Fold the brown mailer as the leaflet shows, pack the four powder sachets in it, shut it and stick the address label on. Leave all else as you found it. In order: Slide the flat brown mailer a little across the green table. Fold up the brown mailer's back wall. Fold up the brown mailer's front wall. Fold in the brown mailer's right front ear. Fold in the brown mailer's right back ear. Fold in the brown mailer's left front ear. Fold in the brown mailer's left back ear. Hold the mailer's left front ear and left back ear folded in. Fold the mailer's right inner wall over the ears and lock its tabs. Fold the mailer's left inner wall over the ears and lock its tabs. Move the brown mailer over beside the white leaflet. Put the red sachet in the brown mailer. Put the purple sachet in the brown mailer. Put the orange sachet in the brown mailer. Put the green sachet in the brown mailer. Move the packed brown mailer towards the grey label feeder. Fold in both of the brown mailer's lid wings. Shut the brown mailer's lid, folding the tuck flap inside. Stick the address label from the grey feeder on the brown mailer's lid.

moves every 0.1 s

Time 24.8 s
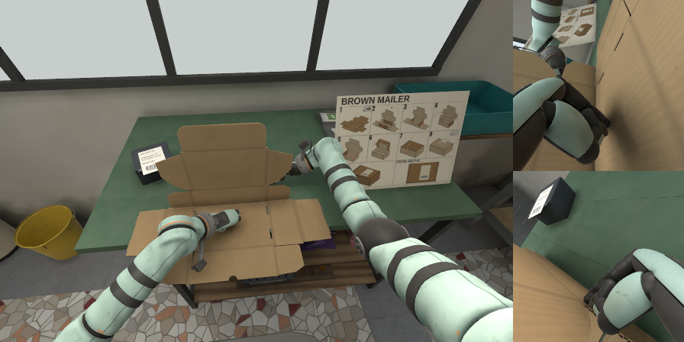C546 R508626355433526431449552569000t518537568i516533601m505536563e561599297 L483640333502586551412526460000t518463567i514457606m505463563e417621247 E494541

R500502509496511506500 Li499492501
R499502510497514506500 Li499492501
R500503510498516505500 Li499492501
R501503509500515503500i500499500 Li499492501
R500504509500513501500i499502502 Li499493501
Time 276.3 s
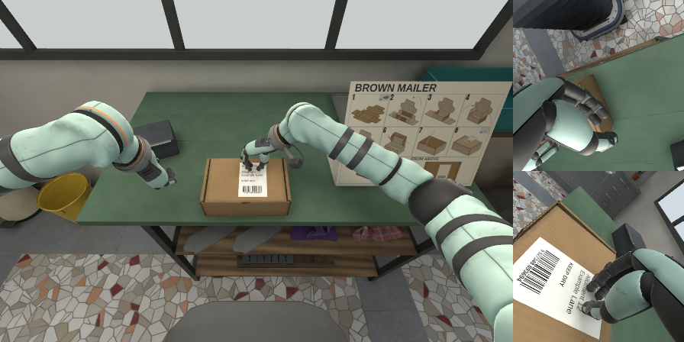C552 R498619345492600502402492521011t510527605i518551606m503551605e581585296 L442597329482560578448427544019t512476604i518445605m504445606e377563274 E500547

R500493494t504501500 L491497502500499498500
R501493489t502500500
R501497486t500500499
R501504488t499500500
R500508493
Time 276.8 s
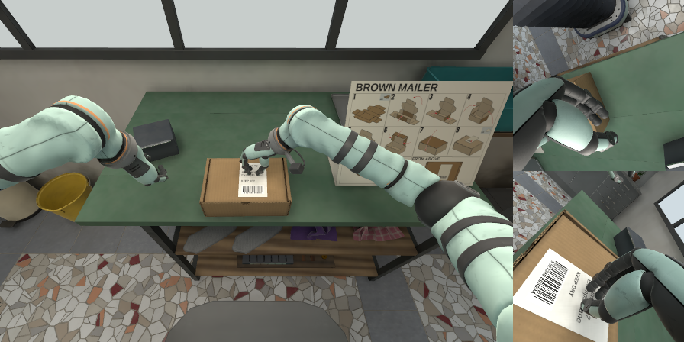C552 R498618340492600502403492521010t513528604i518551606m503551605e583585294 L440596329482561578446428544019t512476604i518445605m504445606e376562271 E500547

R500506497
R501502499
R501497498
R500492495
R500492489
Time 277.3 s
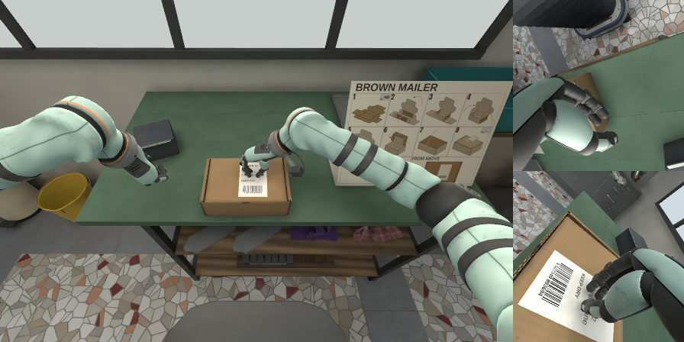C552 R498618339492600502403492521010t512528604i518551606m503551605e584585294 L440597329482561578446428544019t512476604i518445605m504445606e376563271 E500547

R500497485
R500504489
R501508494e498510495
R501506497e498508496
R501501499
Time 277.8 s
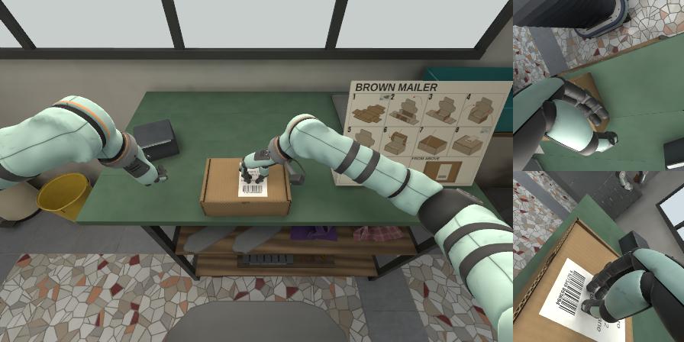C552 R498619334492600502403492521010t512528604i518551606m503551605e585588292 L440596329482560578446428544019t512476604i518445605m504445606e376562271 E500547

R500496497 L500499500
R500491494t501499500
R500492489
R500497486
R501504489
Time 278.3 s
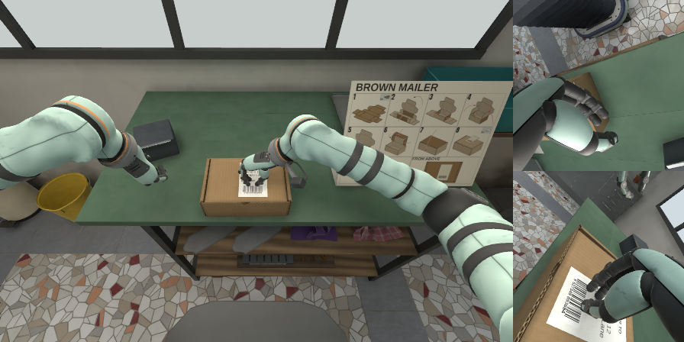C552 R498617331492600502403492521010t513528604i518551606m503551605e587587292 L440597329482561578446428544019t512476604i518445605m504445606e376562271 E500547

R501509494
R500506498
R500500499
R500493499
R500487500
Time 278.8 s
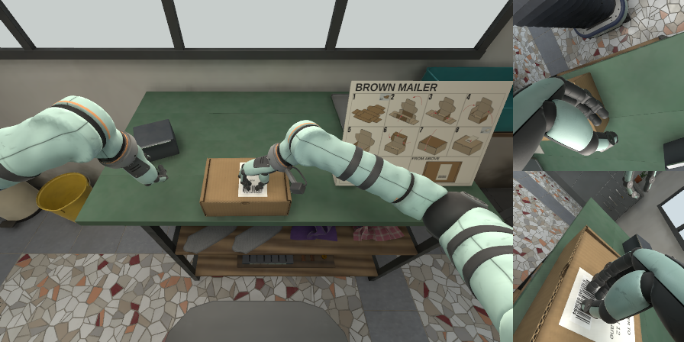C552 R497618329492600502403492521010t513528604i518551606m503551605e587588291 L440597329482561578446428544019t512476604i518445605m504445606e376563271 E500547

R501489500
R501495498
hold
R501498499
R502496500t500497500i499503500m500503500 L500497499t500503500i500497500m500497500
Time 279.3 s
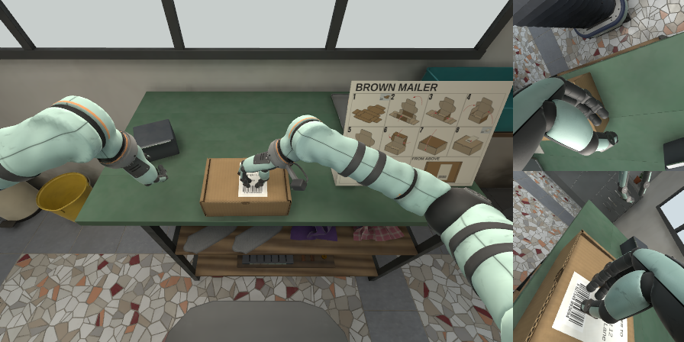C552 R497615329492600502403492521010t513528604i518551606m503551605e588586292 L440596329482560578446428544019t512476604i518445605m504445606e376562271 E500547

R507482499t500492500i499509500m500509500 L496491499t500509500i500491500m500492500
R515469498t500486500i500514500m500514500 L493486499t500514500i500486500m500487500
R529470497t500483500i500517500m500517500 L495490499t500517500i500483500m500483500
R541478496t500482500i500518500m500518500 L499495499t500518500i500482500m500482500
R547483496t500481500i500518500m500518500e534489482 Lt500519500i500482500m500482500
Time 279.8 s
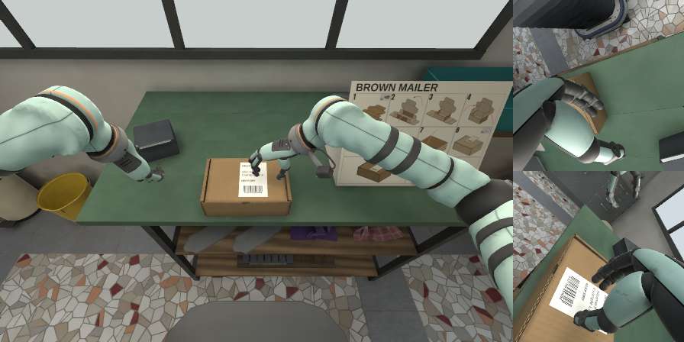C552 R507605328492600502403492521041t513513604i518567606m503567605e599578290 L438593329483561578446428544050t512491605i518429605m504429606e375559269 E500547

R549484496t500481499i500518499m501518500 Lt500516498i500486499m500484499
R548484496t500485499i500513499m501514500 Li500492498
R547483496i500507499 L500499499i500497499
R547483496i500502499m500504500
R544485496
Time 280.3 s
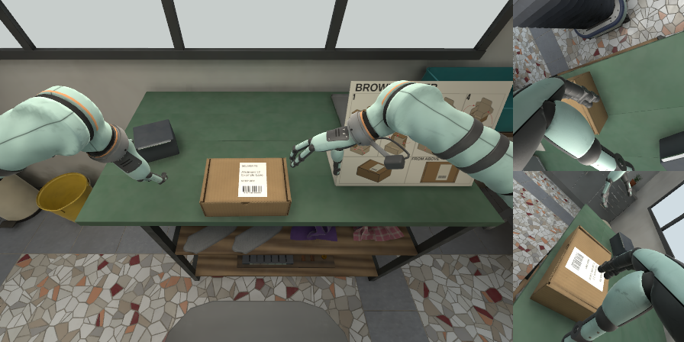C552 R535595326492600502403491521081t513490603i518588605m504589605e616570277 L437593329482561578446428544080t512510603i518413605m503410605e375559269 E500547

R527490497
Ri500501500
R501499500
hold
hold
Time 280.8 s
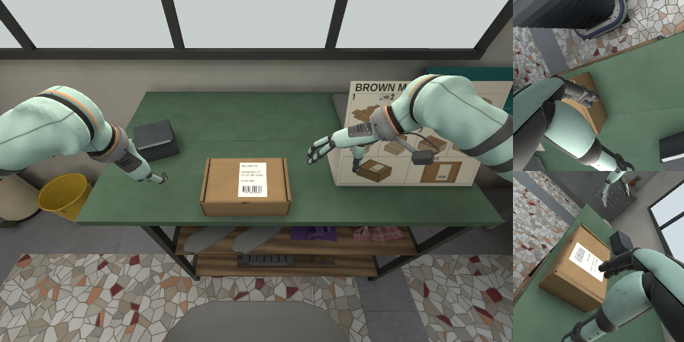C552 R542593326492600502403492521081t513490603i518589604m504590606e620567274 L437593329482561578446428544080t512510603i518412605m503410605e375559269 E500547

hold
hold
hold
hold
hold
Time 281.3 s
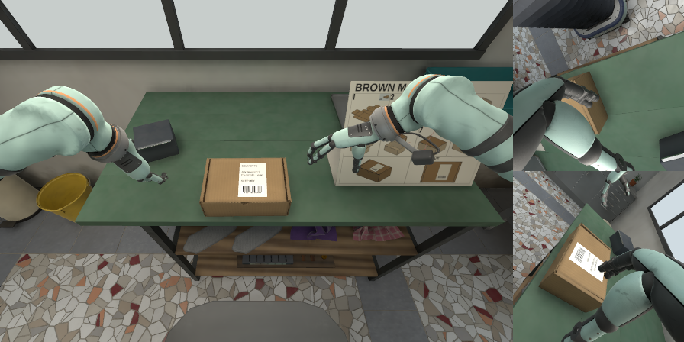C552 R542593326492600502403492521081t513490603i518589604m504590606e620567274 L437593329482560578446428544080t512510603i518412605m503410605e375559270 E500547

hold
hold
hold
hold
hold
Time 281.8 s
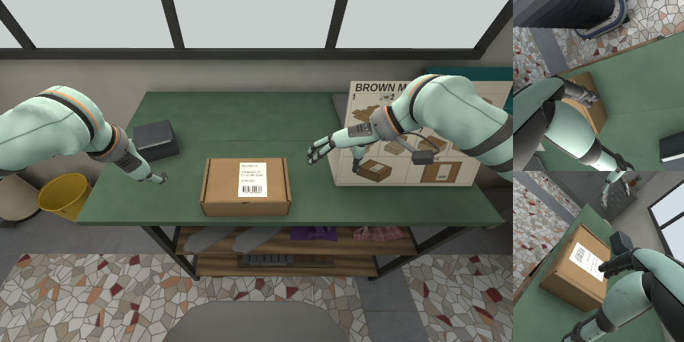C552 R542593326492600502403492521081t513490603i518589604m504590606e620567274 L437593329482561578446428544080t512510603i518412605m503410605e375559269 E500547

done
